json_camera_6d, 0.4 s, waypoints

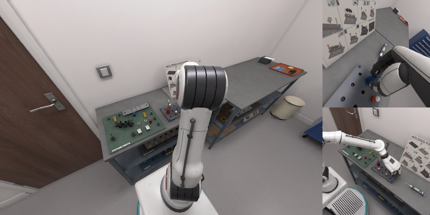R 211 -55 895, -1 71 70, 82 -39 41, 19, tips 20 45 176, 34 85 178, 8 85 177, -15 61 79, -31 60 72. Base. Head -28 45. Camera 658, 0 -71 -70
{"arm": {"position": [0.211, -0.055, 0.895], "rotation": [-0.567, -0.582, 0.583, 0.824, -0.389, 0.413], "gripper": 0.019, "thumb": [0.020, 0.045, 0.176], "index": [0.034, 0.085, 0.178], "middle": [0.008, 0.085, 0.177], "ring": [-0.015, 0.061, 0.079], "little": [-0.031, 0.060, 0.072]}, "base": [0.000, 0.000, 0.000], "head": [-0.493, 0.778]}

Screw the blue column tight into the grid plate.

{"arm": {"position": [0.211, -0.056, 0.895], "rotation": [0.159, -0.689, 0.707, 0.987, 0.114, -0.110], "gripper": 0.004, "thumb": [0.024, 0.060, 0.172], "index": [0.032, 0.077, 0.175], "middle": [0.008, 0.081, 0.175], "ring": [-0.015, 0.061, 0.079], "little": [-0.030, 0.059, 0.072]}, "base": [0.000, 0.000, 0.000], "head": [-0.492, 0.778]}
